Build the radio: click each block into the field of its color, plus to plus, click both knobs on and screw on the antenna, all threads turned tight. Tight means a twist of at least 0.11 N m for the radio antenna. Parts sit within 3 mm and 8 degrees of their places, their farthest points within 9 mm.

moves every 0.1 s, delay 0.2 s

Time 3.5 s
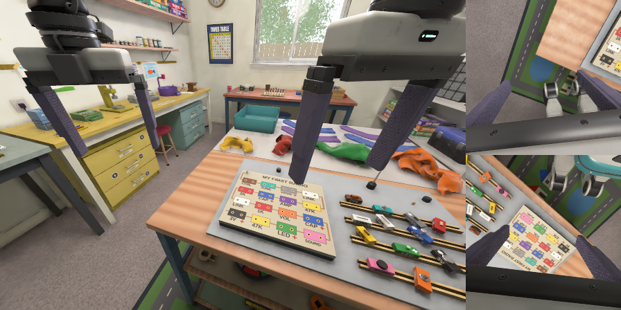C532 R539540297500600500403500477128e605489266 L440544320500600500597500524128e410490252

R518500509500508500460
R529501515500512500500
R539506520500516500460
R544512523500518500460
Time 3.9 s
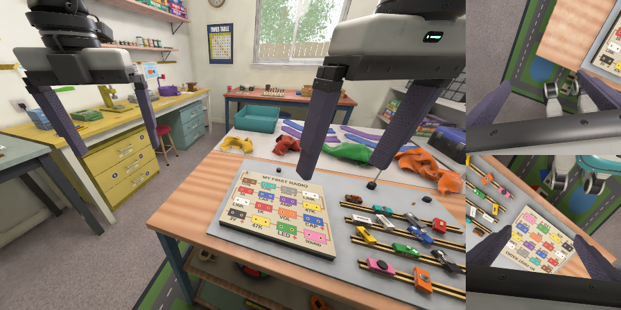C532 R544540300500600500401500485098e610492265 L440544320500600500597500524128e410490252

R546522524500519500460
R545530524500519499468
R541533522500517499500
R534530518500515499500
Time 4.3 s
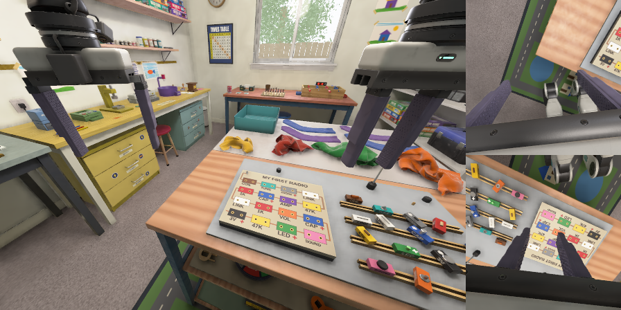C532 R563547310499600500401499513033e620504264 L440544320500600500597500524128e410490252

R522520512501510499500
R511510506501505499500
R504504502
hold
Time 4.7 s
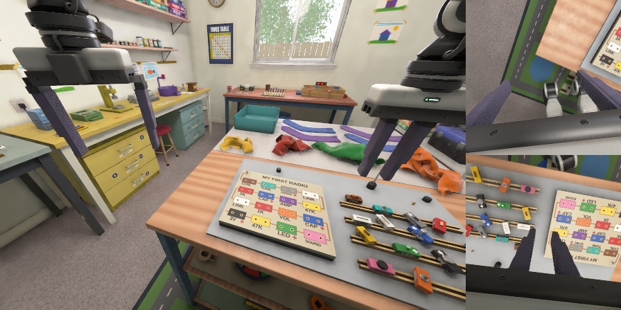C533 R576558317499600500405499531030e625512264 L440544320500600500597500524128e410490252

hold
hold
R501497498
R504497495500502500500
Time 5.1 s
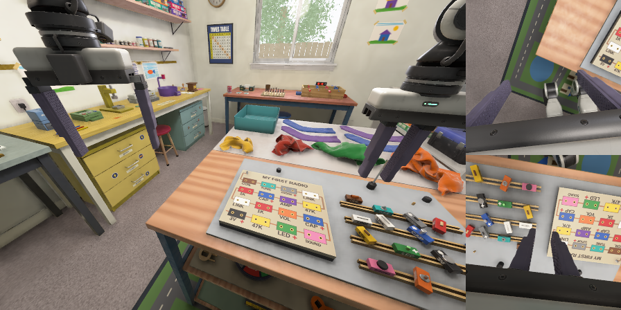C532 R577558318500600500405500532030e625512264 L440544320500600500597500524128e410490252

R510506488500505500500
R515519481500507500500e516527487
R519528476500508500500e519541484
R520532474499509500500e519561489
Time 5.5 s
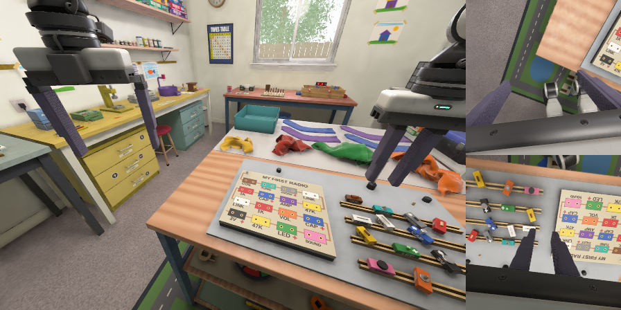C533 R581562312500600500407500538030e629519260 L440544320500600500597500524128e410490252

R513524482499506499500e511546495
R506512491e504514494
R504506494499502499500e503494487
R504506494e502488484
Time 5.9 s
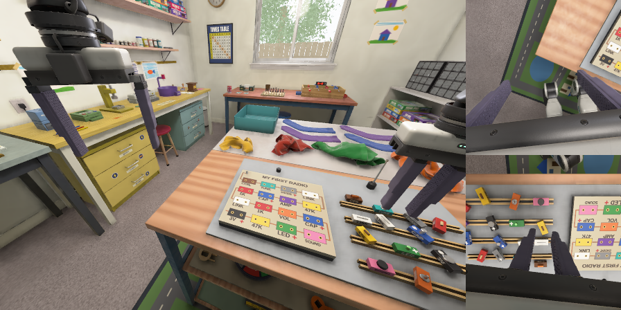C533 R586571305500600500411500546030e634536257 L440544320500600500597500524128e410490252

R505507494500502500500e501486482
R504506495500502500500
R504506495500502500500
R504506495
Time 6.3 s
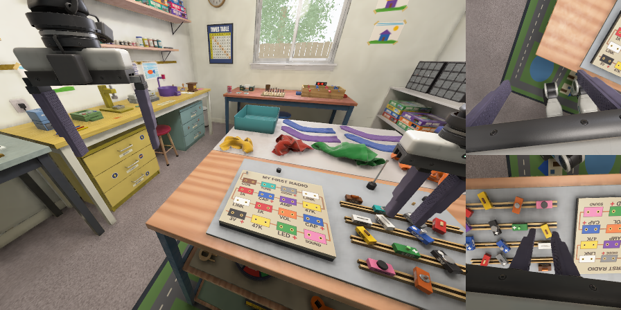C532 R588574303500600500413500549030e635531249 L440544320500600500597500524128e410490252

R503506495500502500500
R503506496e498488487
R504505496500502500500
R504505495
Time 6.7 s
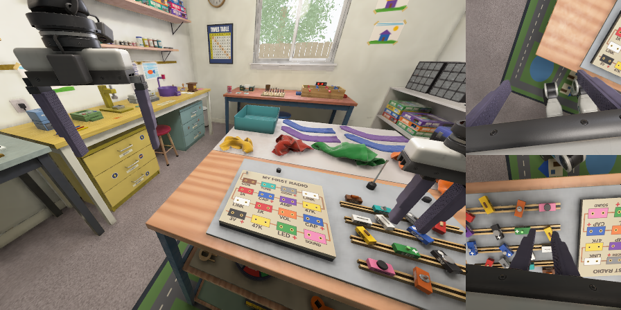C532 R590577300500600500414500551030e635526243 L440544320500600500597500524128e410490252

R505508494500502500500
R511520485500505500500
R518532476500509500500
R520533474500509501500
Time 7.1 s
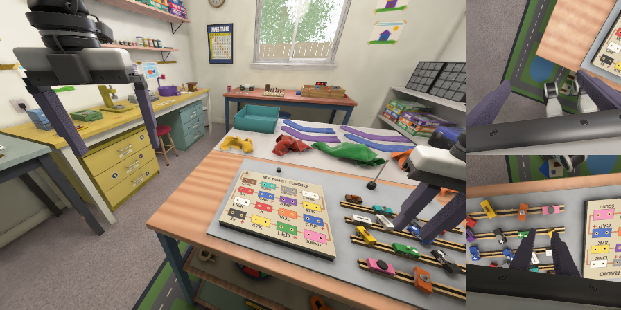C533 R593582296501600500416501555030e634522234 L440544320500600500597500524128e410490252

R517529477500508501500
R511520485500505500500
R506510493500503499500
hold
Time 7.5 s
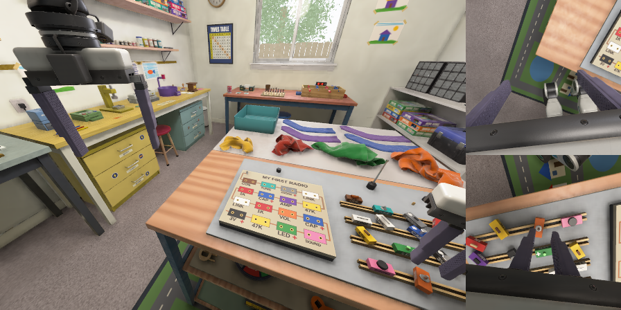C532 R600595287499600500423499564030e630518219 L440544320500600500597500524128e410490252

R500501499
hold
R500500500
R500501500
R501509500500499500500
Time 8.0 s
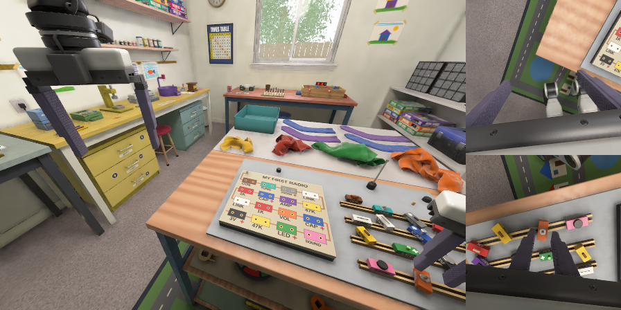C532 R601596286500600500424500565030e630517218 L440544320500600500597500524128e410490252

R501518499
R501519500
R500514500
R500509500
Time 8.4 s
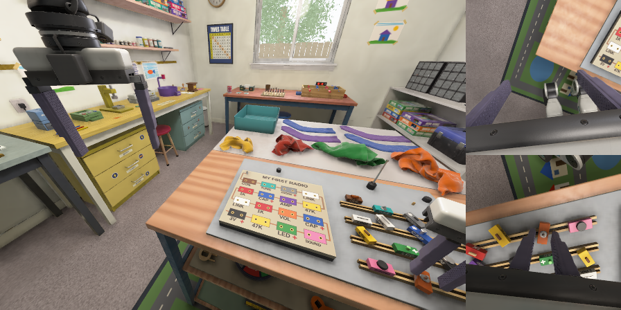C532 R601602286500600500423500564030e630517219 L440544320500600500597500524128e410490252

R500506500500500500470
hold
hold
hold
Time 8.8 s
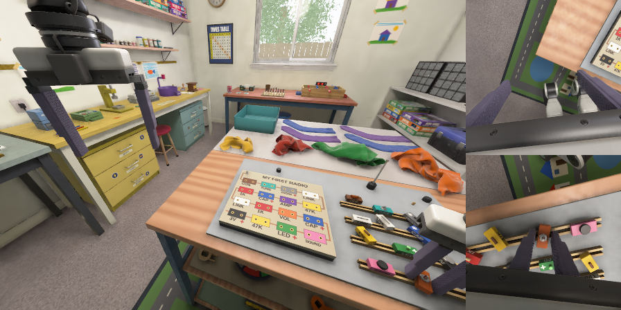C532 R601605286500600500423500564030e631518220 L440544320500600500597500524128e410490252

hold
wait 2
R500496500
R500489500
R497477502500501500500
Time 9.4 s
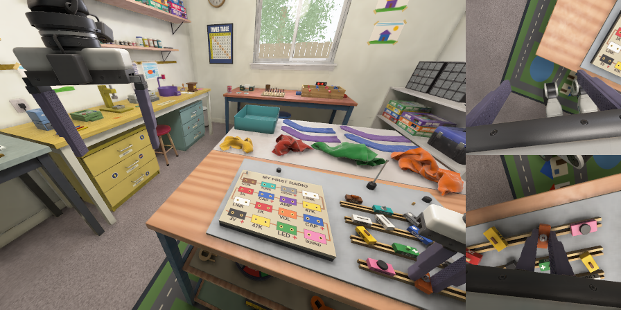C532 R601604286500600500423500564019e631518220 L440544320500600500597500524128e410490252

R492468505500504500500
R481470512499511500500
R470478520499517501500
R462489526500521501500
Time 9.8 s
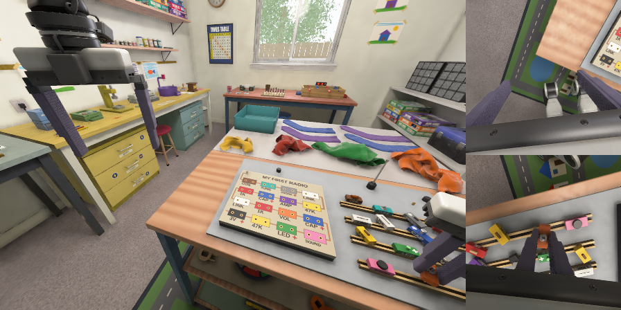C532 R599593288501600501427500568019e631517223 L440544320500600500597500524128e410490252

R458496528500523500500
R465500523500519500500
R476501516500513501500
R483500512501510501500
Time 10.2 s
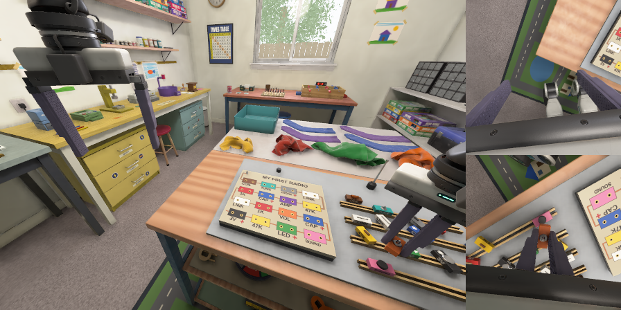C532 R582589299501600499451501587019e635529249 L440544320500600500597500524128e410490252

R484500511501510500500e491564544
R484500511500510500500e485553542
R483500512500509499500e485526534
R478500515500512499500e482510534
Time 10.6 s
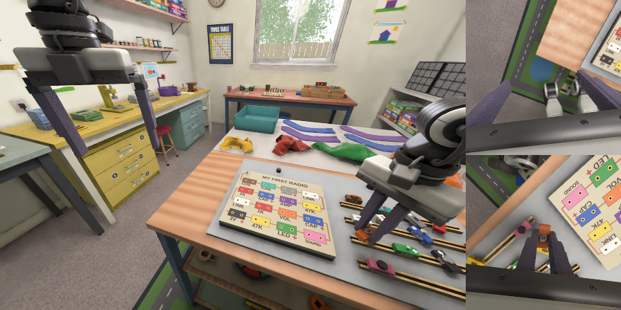C532 R574589304499600500466500594019e631552267 L440544320500600500597500524128e410490252

R472500518500515500500e480503535
R469500521500517500500e478499535
R463501525501521501500e474495536
R456503529501525501500e470490537
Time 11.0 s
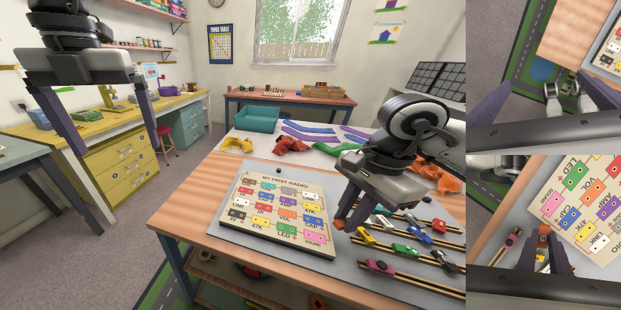C532 R564589311501600499486501599019e622554283 L440544320500600500597500524128e410489252

R457505528501524500500e472485532
R462506525501521501500e475482525
R474506517501515501500e484487515
R487503509501508501500e491492507
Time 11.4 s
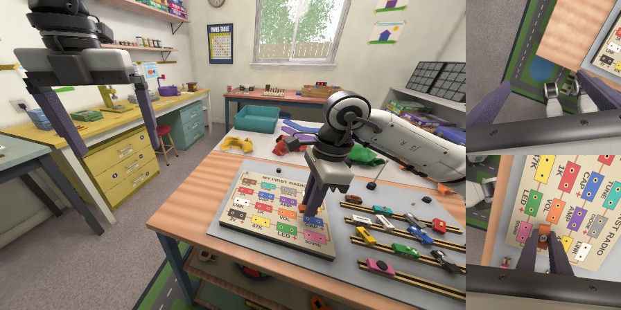C533 R546591323501600499521500598019e609549297 L440544320500600500597500524128e410490252

R495501504e497496502
hold
hold
hold
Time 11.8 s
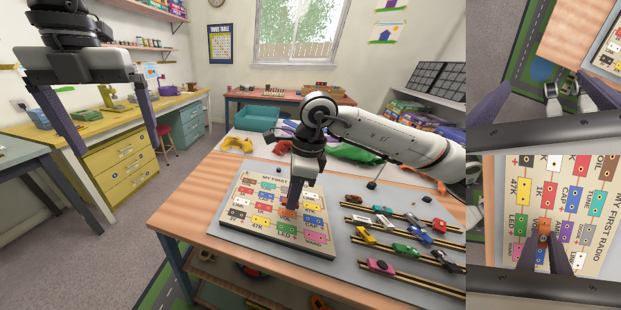C532 R540592326500600500531500595019e606546299 L440544320500600500597500524128e410490252

hold
hold
R500505500500501500500
R500510500
R501512499
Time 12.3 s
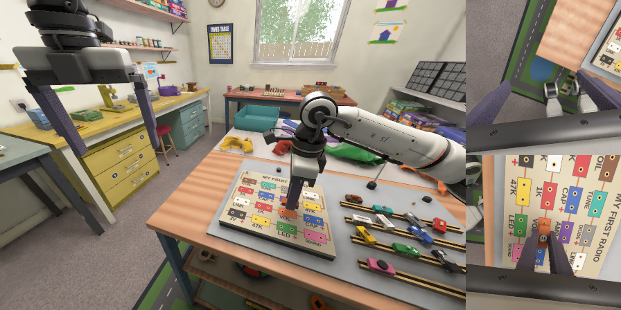C532 R540592326500600500531500595019e606546299 L440544320500600500597500524128e410490252

R501512499
R500509500
R500505501
R500504500
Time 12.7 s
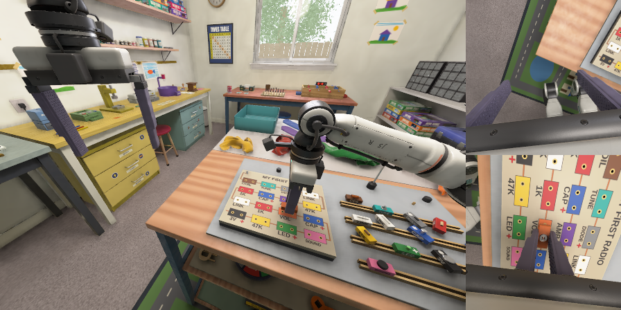C532 R540597326500600500532500595019e607548298 L440544320500600500597500524128e410490252

R500505500
R500509500
R500513500
R500516500
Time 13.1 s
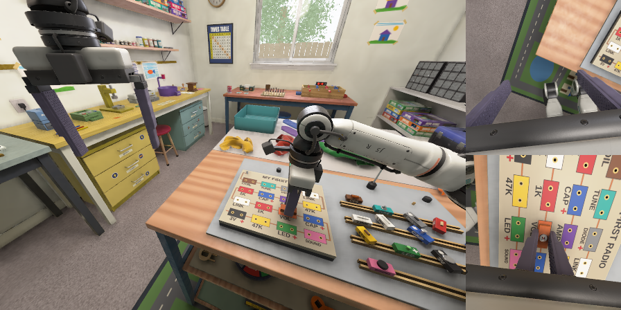C532 R540599326500600500532500595019e607549298 L440544320500600500597500524128e410489252

R501520500
R501520500
hold
R501517500499500500500
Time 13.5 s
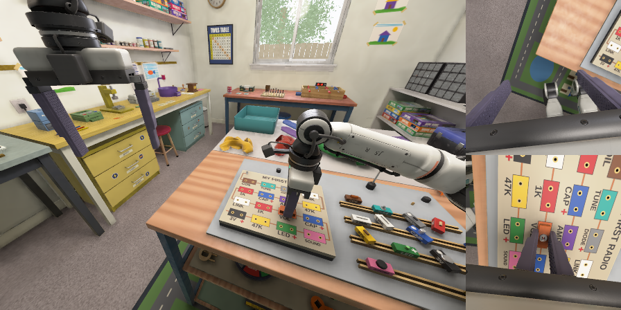C532 R540601327500600501532499595019e608550298 L440544320500600501597500524128e410490253

R501516500
R501512500
R501507500
hold
R500506500
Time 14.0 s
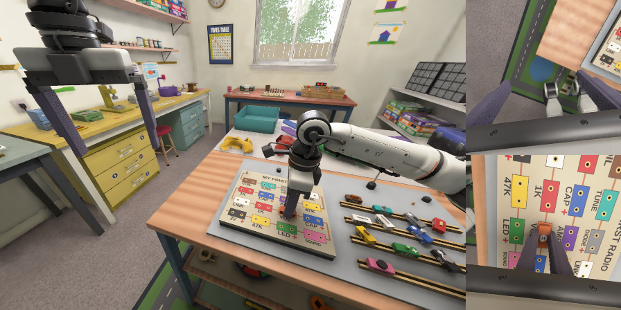C532 R540601327500600501532500595019e608550298 L440544320500600500597500524128e410490253

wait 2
R501503500
R501501500
R501499500
R500498500
hold
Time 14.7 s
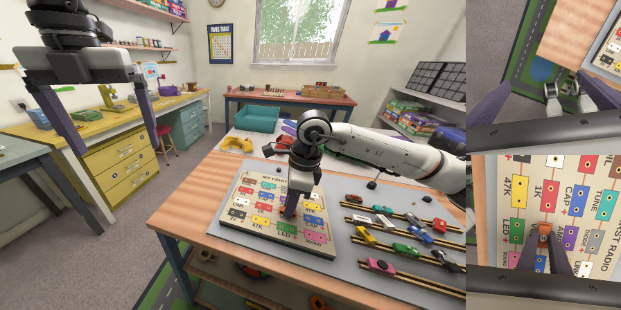C533 R540601326500600500532500595019e608550298 L440544320500600500597500524128e410489252

hold
R500498500500500500510
hold
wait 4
R500498500
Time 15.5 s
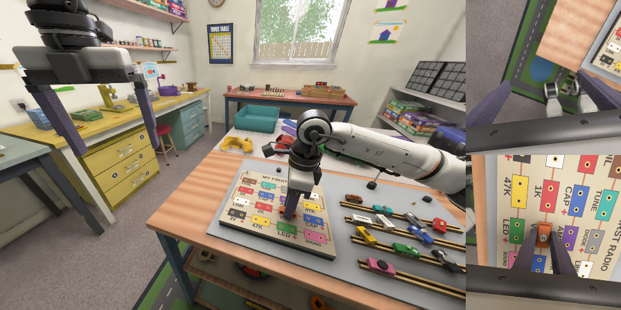C532 R540600326500600501532500595029e608550298 L440544320500600500597500524128e410489252

R500493500
R502487500
R506483501
R516485504
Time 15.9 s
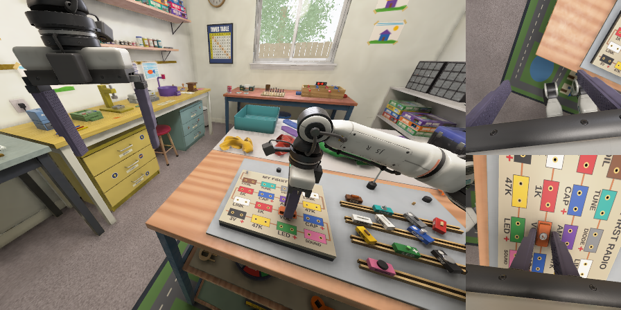C532 R540598326500600501532500595029e607548298 L440544320500600500597500524128e410490252

R530493508
R544499511
R553501513499499500500
R556500515
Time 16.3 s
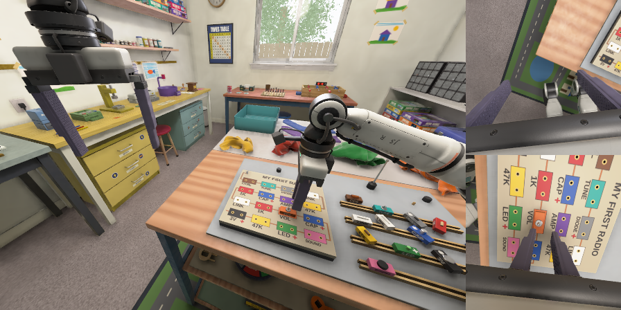C532 R550593329500600500532500595029e614547292 L440544320500600500597500524128e410490252

R557500515
R558501515501499499500
R558503515
R554504514
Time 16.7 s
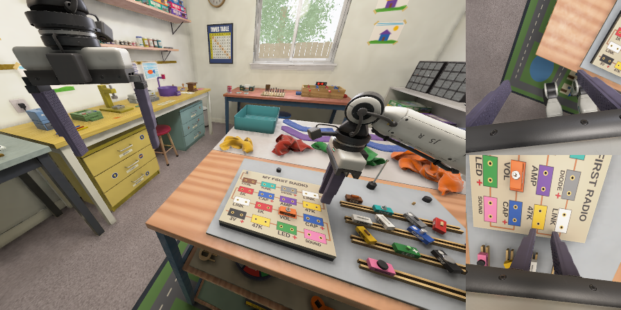C532 R575593336499600500531501595029e624546281 L440544320500600500597500524128e410490252

R548505513
R535505510
R520503506
R508501502500499499500
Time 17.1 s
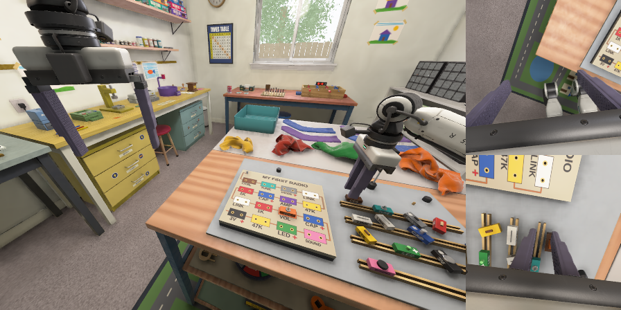C532 R597595342499600500530500595029e627546275 L440544320500600500597500524128e410490252

hold
R500500500500500500500
hold
hold
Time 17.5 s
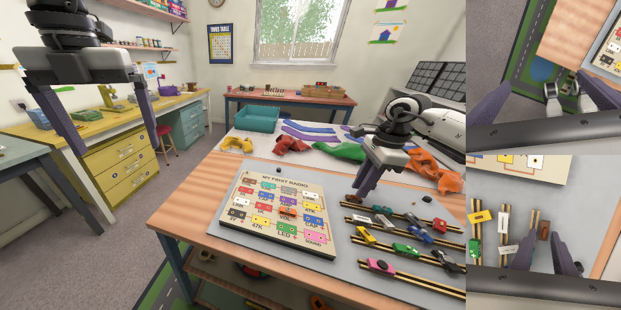C532 R601595343500600500529500596029e627546275 L440544320500600500597500524128e410490252

R500504501e502497499
R501509501
R501512501
R501514500
R500514500
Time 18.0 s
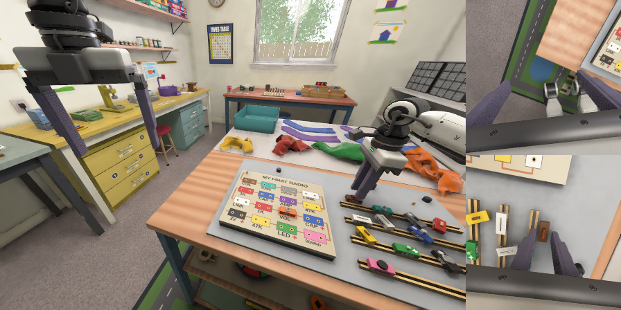C532 R601599343500600500530500596029e628546274 L440544320500600500597500524128e410490252

R500513500
R500510500
R500506500500500500471
hold
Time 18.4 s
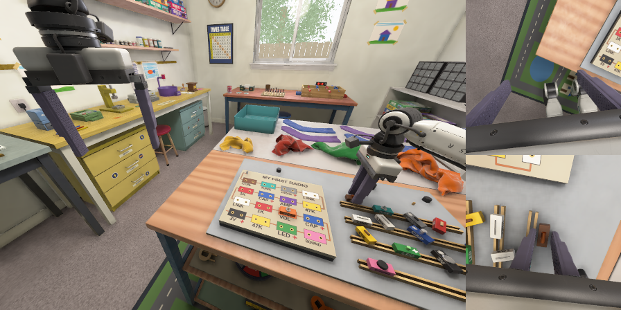C532 R601604343500600500530500596029e628547274 L440544320500600500597500524128e410490252

hold
R500500500
hold
hold
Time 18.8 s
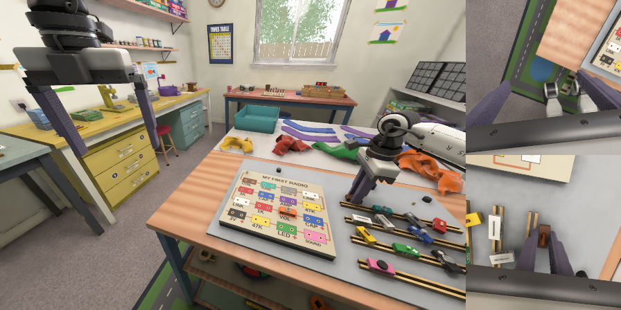C532 R601605343500600500530500596019e628547274 L440544320500600500597500524128e410490252

R500499500
R500496500
R497489501
R487477503
R476468505
R460469509
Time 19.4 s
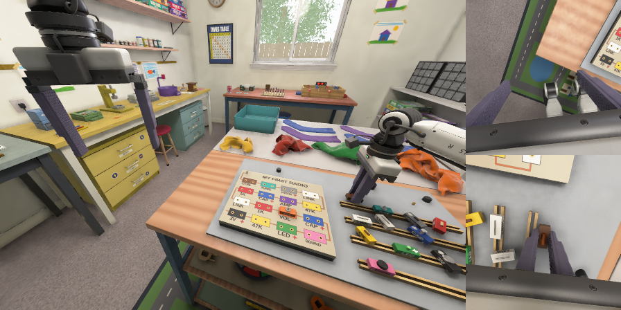C532 R600601343500600500530500596019e627546275 L440544320500600500597500524128e410490252

R447476512500501500500
R440486514
R438495514
R438500514e466492532 Le500500501
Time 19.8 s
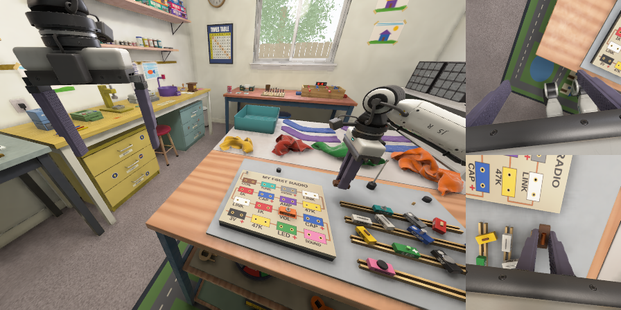C532 R581589348500600500530500595019e617545289 L440544320500600500597500524128e410490252

R438501515e464489530
R437500515e459489529
R437501514501501500500e458488525
R438502514e454490523
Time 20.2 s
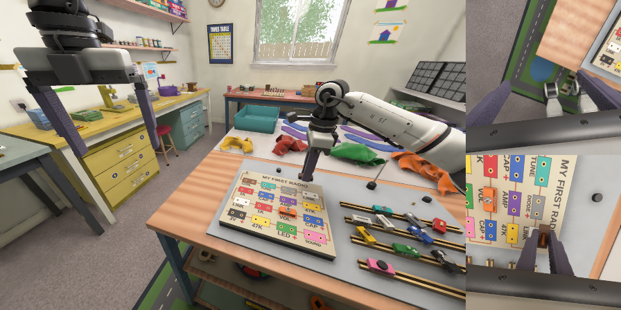C532 R553589354500600500530500595019e600542303 L440544320500600500597500524128e410490252

R439503514
R446506513
R454507511
R470505507
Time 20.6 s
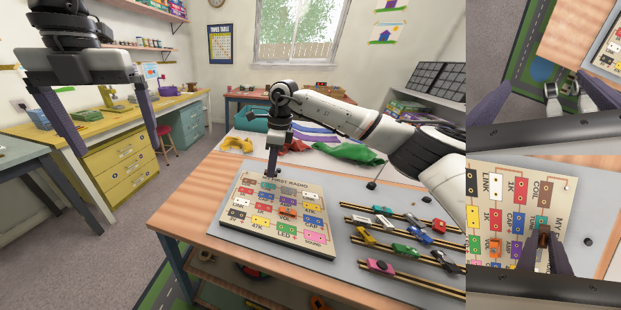C532 R526590359500600500531500595019e578539312 L440544320500600500597500524128e410490252

R485503504
hold
R499500500
hold
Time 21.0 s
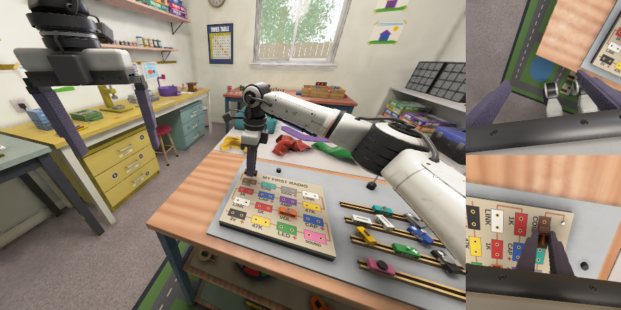C532 R514592362500600500531500595019e570539314 L440544320500600500597500524128e410490252

hold
R501505500
R501511500500501500500
R500513500
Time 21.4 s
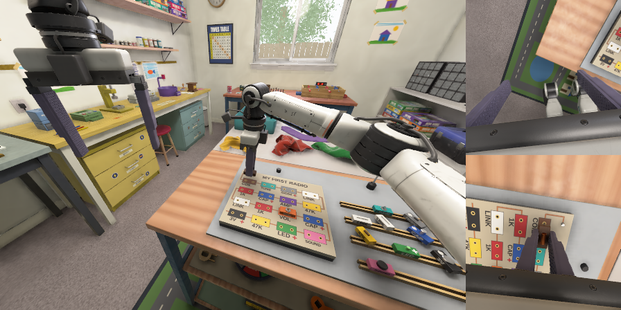C532 R514593362500600501531500595019e570539314 L440544320500600500597500524128e410490252

R500511500
R500509500
R500506500
R500504500
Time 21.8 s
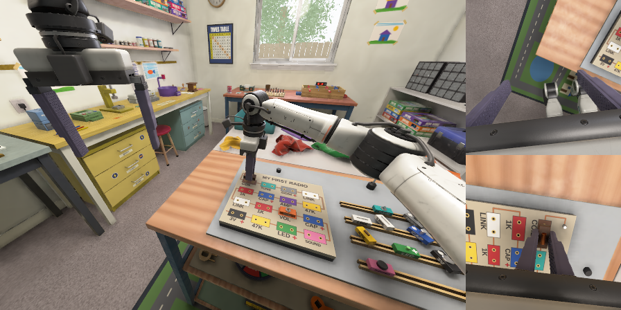C532 R514598362500600500532500595019e571542314 L440544320500600500597500524128e410490252

R500505500
R501509500
R501513500
R501517500499500500500
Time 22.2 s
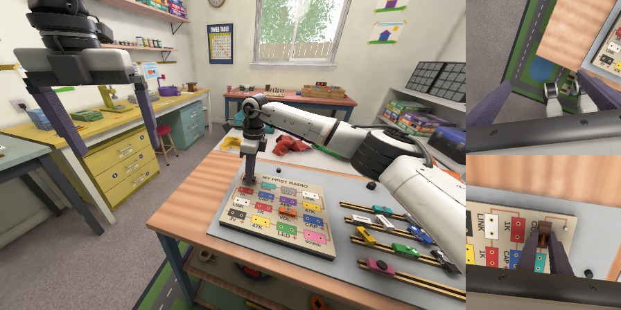C532 R514600362500600501532499595019e571543314 L440544320500600500597500524128e410490253

R501520500
R501521500
hold
hold
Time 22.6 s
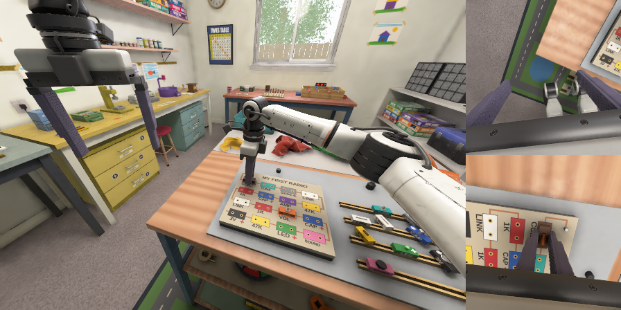C532 R514601363499600501532499595019e571544314 L440544320500600500597500524128e410490253

hold
R501512500
R501508500
R501507500
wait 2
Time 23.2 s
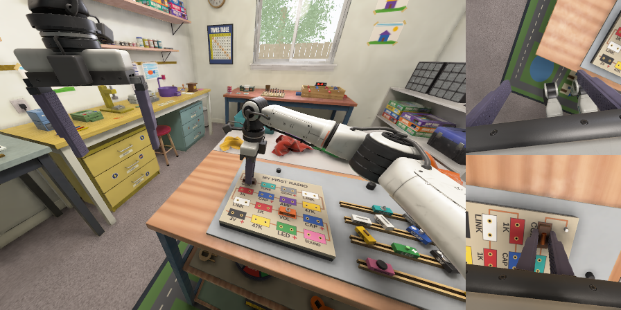C532 R514601362499600500532500595019e571544314 L440544320500600500597500524128e410490253

R501504500
R501501500
R501500500
R501499500
hold
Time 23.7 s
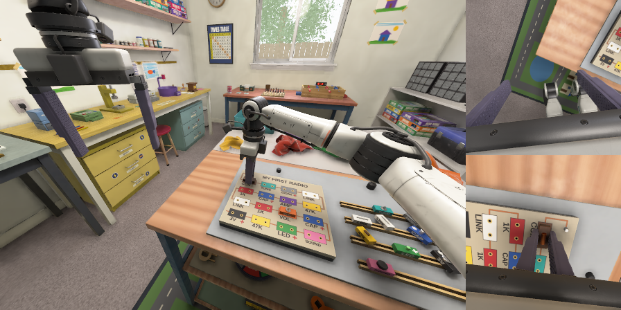C533 R514601362499600500532500595019e571544313 L440544320500600500597500524128e410490252

R501498500
hold
hold
R501498500500500499510
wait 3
R499498499
R499493499
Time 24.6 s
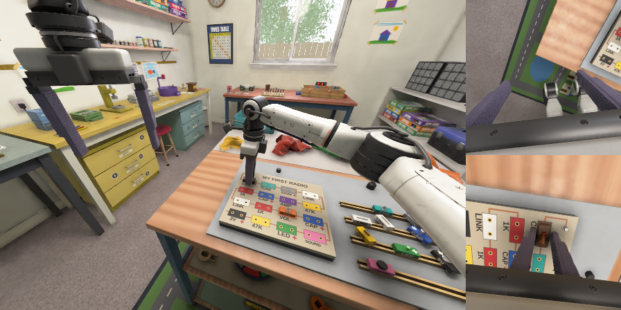C532 R515600362500600500532500595029e571543314 L440544320500600500597500524128e410490252

R501487499
R505482497
R515484490
R528492481
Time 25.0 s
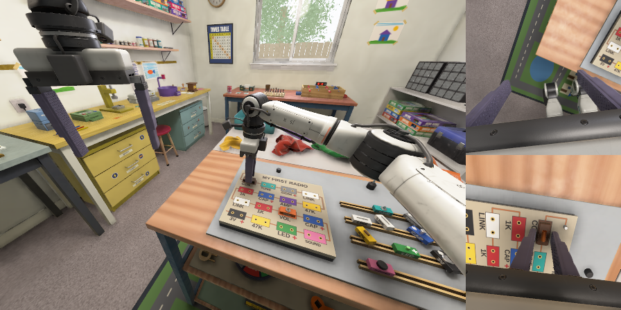C532 R515596362500600500532500595029e572541313 L440544320500600500597500524128e410490252

R540498473
R548500468
R552500465
R553501463
